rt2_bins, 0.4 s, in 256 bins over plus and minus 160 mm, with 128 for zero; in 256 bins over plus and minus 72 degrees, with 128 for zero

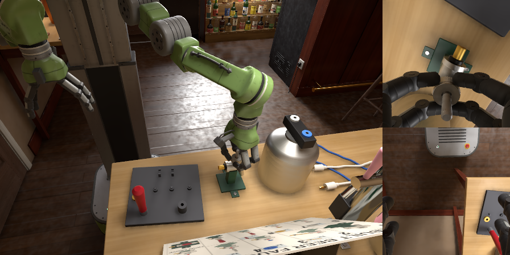R 314 -55 254, 0 0 -100, 0 100 0, 126, tips 18 -74 147, 18 74 147, -18 74 147, -18 -74 147. L 472 409 106, 0 0 -100, -94 -35 0, 13, tips 19 14 130, 18 -15 131, -18 -5 130, -18 8 129. Base. Camera 888 188 644, -73 15 -67, 20 98 0

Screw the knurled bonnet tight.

0 128 128 128 128 128 128 0 128 128 128 128 128 128 128 128 128 128 128 128 128 128 128 127 128 40 255 128 128 128 128 128 128 128 128 128 128 128 128 128 128 128
